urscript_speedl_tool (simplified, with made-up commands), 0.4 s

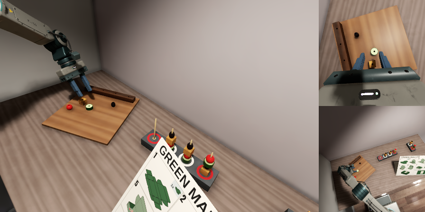R -296 453 666, 44 87 -22, -47 1 -88, 43. Base. Camera 547, 5 61 79, 100 -8 0

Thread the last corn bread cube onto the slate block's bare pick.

speedl(in_tool([-0.064, -0.005, -0.003, 0.02, 0.02, -0.05]), a=5)
rq_move(156)
set_base([0.000, 0.000, 0.000])
